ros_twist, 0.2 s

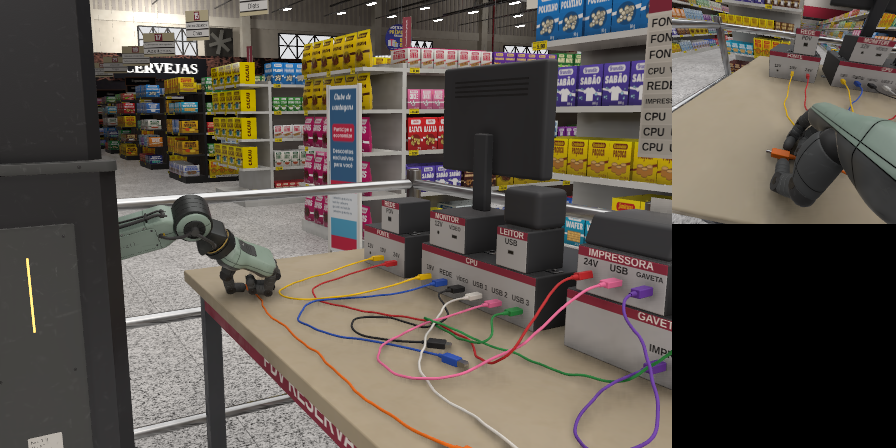R 110 -426 -3, 46 -9 -88, -17 -99 1, 8, tips 23 37 128, 24 76 130, 8 52 90, -13 48 80. Base. Camera -1130 2 382, 87 -45 -18, -46 -89 -1

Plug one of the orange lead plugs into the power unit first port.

twist: {linear: {x: 0.000, y: 0.000, z: 0.000}, angular: {x: 0.00, y: 0.00, z: 0.00}}
gripper: {position: 0.008}
thumb: {thumb_x: 0.000, thumb_y: 0.000, thumb_z: 0.000}
index: {index_x: 0.000, index_y: -0.005, index_z: -0.001}
middle: {middle_x: 0.000, middle_y: 0.000, middle_z: 0.000}
ring: {ring_x: 0.000, ring_y: 0.000, ring_z: 0.000}
cmd_vel: {linear: {x: 0.000, y: 0.000}, angular: {z: 0.00}}
